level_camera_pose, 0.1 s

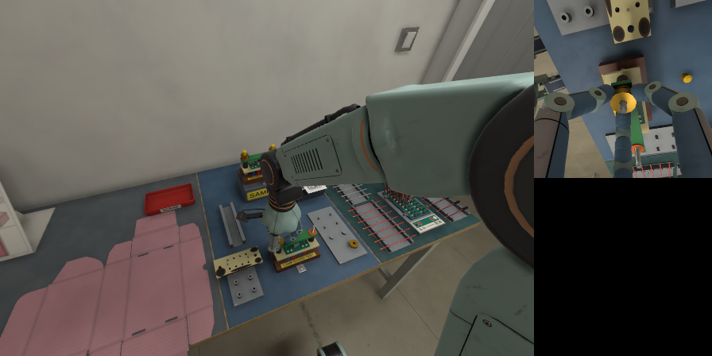R 33 504 318, 0 100 0, 37 0 93, 21, tips 0 -19 146, 17 8 146, -16 10 146. Base. Camera 611, 0 66 75, 100 0 0
R508626329500600500537500593021t500500500i500500500m500500500 B500500500

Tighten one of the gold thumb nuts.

R508626329500600500576500565007t500509496i485494492m512491493
